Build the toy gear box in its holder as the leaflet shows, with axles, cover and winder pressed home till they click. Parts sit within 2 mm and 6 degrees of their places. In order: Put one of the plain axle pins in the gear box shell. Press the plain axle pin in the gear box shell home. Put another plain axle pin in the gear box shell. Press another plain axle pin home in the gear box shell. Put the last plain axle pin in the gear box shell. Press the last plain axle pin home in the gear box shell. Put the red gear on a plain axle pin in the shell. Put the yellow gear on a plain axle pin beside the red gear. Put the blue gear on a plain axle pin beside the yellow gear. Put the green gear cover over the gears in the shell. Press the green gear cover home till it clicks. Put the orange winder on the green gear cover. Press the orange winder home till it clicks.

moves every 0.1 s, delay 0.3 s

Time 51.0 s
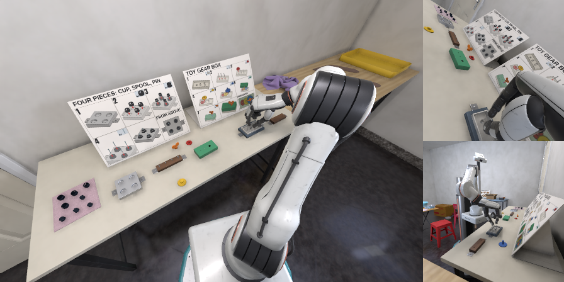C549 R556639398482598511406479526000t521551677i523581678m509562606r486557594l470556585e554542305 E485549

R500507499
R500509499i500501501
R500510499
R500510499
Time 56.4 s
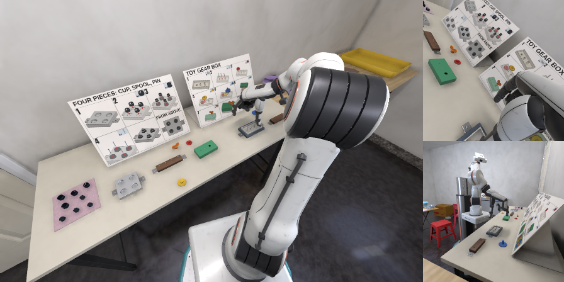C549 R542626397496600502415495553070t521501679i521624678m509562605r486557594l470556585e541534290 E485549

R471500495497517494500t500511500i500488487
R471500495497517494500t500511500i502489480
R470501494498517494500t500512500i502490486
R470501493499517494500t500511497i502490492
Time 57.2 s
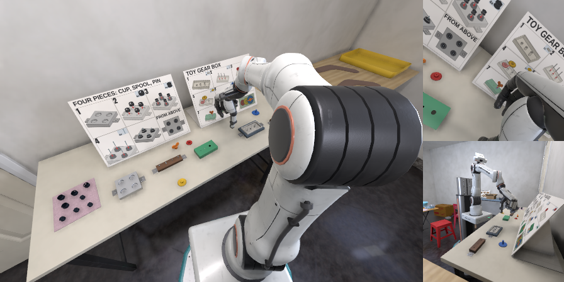C549 R517628393511599489455515588036t522522674i524596656m509562605r486557594l470556585e532530274 E485549

R470506491501518496500t502509492i500499500
R471507491502518496500t499497504i500498499m500500499r500500499l500500499
R471509490503517497500t499495502i500499500m499500500r500500501l501500500
R472510490503517497500t500500498l501500500
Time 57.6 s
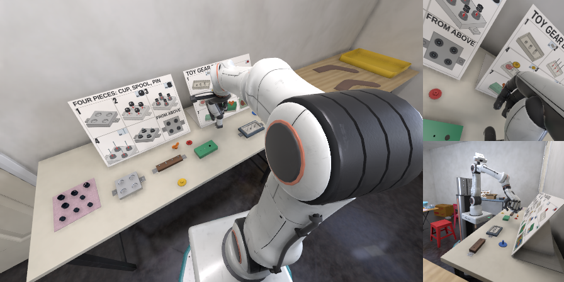C549 R505630390514598486481517597022t524535655i524595657m509562605r486557594l470556585e530530272 E485549

R472511490503517496500m500500501r500500501l500500501
R472512491504517496500
R472514490505517496500t501503500
R474516489505517497500t501504500
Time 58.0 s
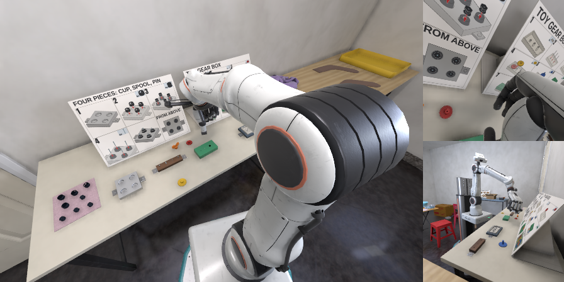C549 R492635386515598487508512599022t523534655i524594657m508562605r486557594l470556585e527530275 E485549

R477518489504516497500
R479519490504513497500t500502500
R485518493503509498500
R492516495501506499500
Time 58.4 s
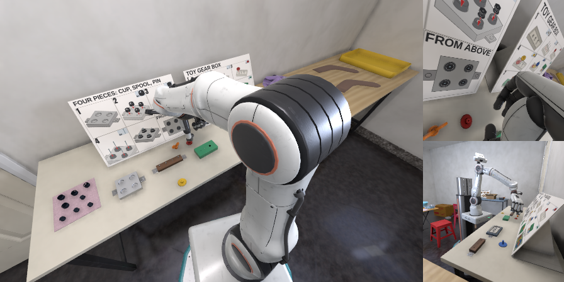C549 R480642381518598490535503594018t524538655i524594657m509562606r486557594l470556585e520532281 E485549

R498509498
R500502499
hold
R501499499500500500500
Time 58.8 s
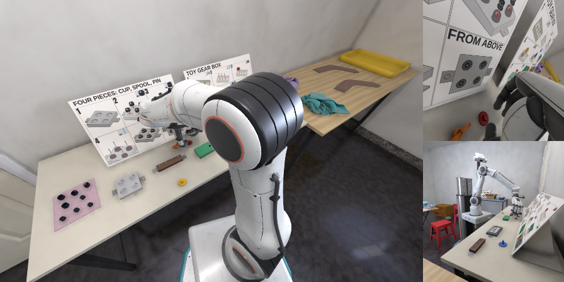C549 R476648380519598491544499590018t524539655i524594657m509562606r486557594l470556585e514534286 E485549

hold
R501500500
R501503501
R501506502
R502508501
R501509500
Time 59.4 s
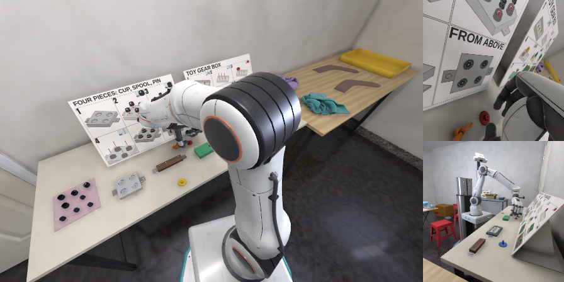C549 R475648380519598491543500590018t524539655i524594657m509562606r486557594l470556585e514534286 E485549

R501509500
R501508500
R501505499
R501503499
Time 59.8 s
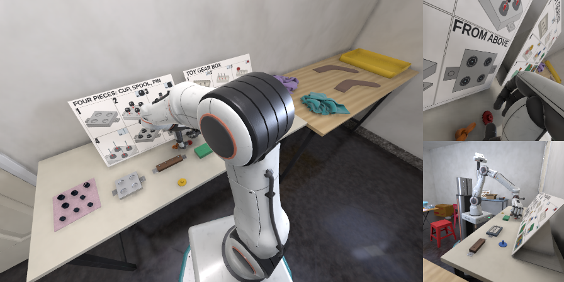C549 R476652380519598491543500590018t524539655i524594657m509562606r486557594l470556585e512535288 E485549

hold
hold
Ri500501501
hold
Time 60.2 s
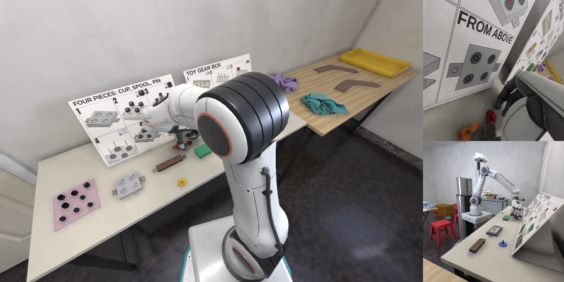C549 R476654380519598491544499590017t524539655i524594656m509562606r486557594l470556585e512535289 E485549

Rt500502500i500498501
Rt500505500i500496501
hold
Ri500495500
Rt500502500i500495500
hold
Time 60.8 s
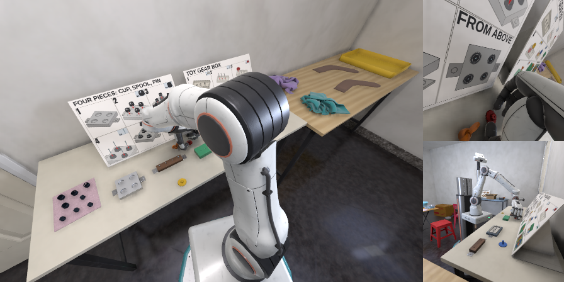C549 R476654380519598492544499590012t524543655i524592656m509562606r486557594l470556585e512535288 E485549

Rt500502500i500496501
Rt500503500i500496501
Rt500499499i500499500
Rt500501498i500498499m500500497r500501497l501500497
Rm500499495r500500496l501500496
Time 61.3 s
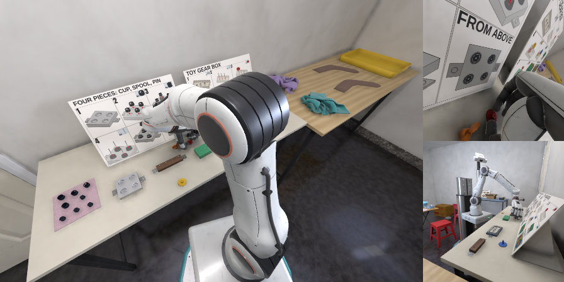C549 R476654380519598492544499590009t524545655i525588656m509562606r486557594l470556585e512535288 E485549

Rt501503499i501497500r500500496
Rm500500495r500500496l501501496
Rm500500495r500500496
Rr500500496l500501497
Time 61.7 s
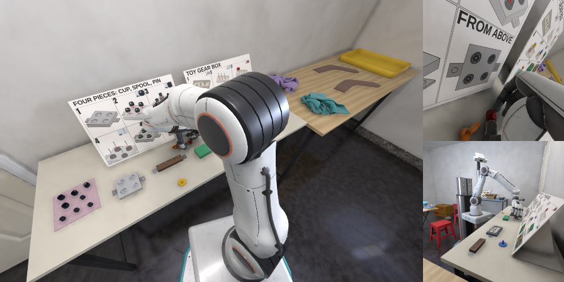C549 R476654380519598492544499590009t524544654i525587656m509561602r486557591l470556582e512535288 E485549

R501500499i500497499m500501497r499501497l500501497
R502493500499499500500
R505483501499497501500m500502498r499502498
R512473505498492501500
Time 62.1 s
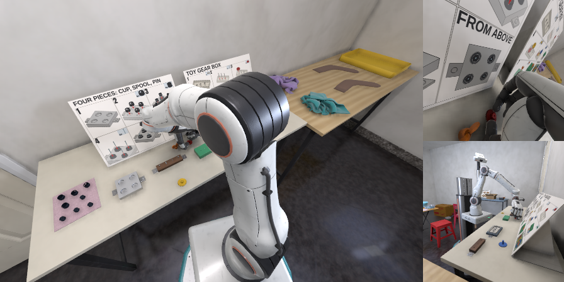C549 R476654380519598492544499590008t524544655i526587656m509561597r486557587l470557578e512535288 E485549

R519469508496487502500
R524470510495485502500
R527473510495484502500
R528480510496483502500
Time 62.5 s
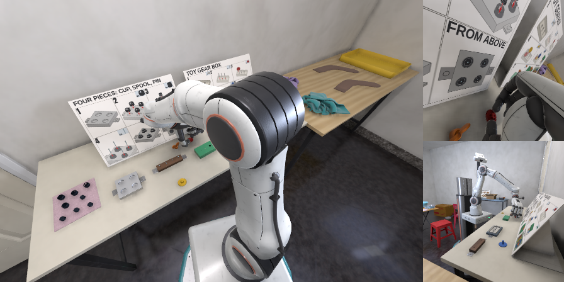C549 R479646382519598490535502593009t525544655i525587656m509563594r486559584l470558576e519532283 E485549

R529484510496482502500
R528488509497483501500
R528490509497482501500
R528494509498482501500
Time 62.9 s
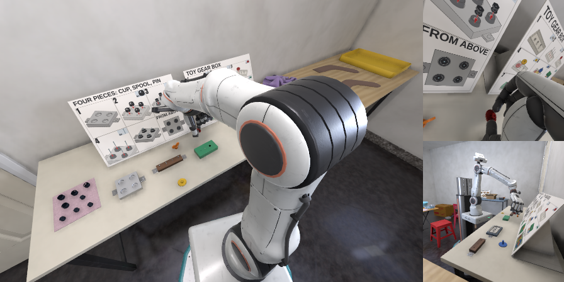C549 R492636387519597487507512599009t525544655i525587656m509563594r486559584l470558576e527530276 E485549

R529495509498482501500
R529497507498482501500
R529498507499483501500
R530499507500482501500
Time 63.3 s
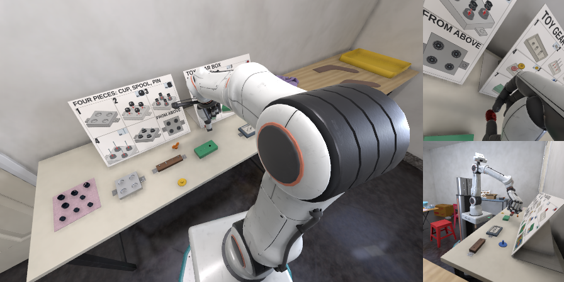C549 R505633391521597489479516596009t525544655i525587656m509563594r486559584l470558576e530530273 E485549

R529500507500482502500
R529501506501482502500
R530502506501482502500
R530502506502482502500
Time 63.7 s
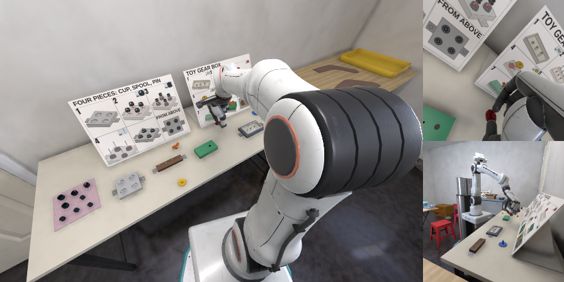C549 R516632394522597493456516588009t525544655i525587656m509563594r486559584l470558576e531530275 E485549

R530502505502482502500
R530503504502482502500
R530504504503482502500
R530506504503483503500
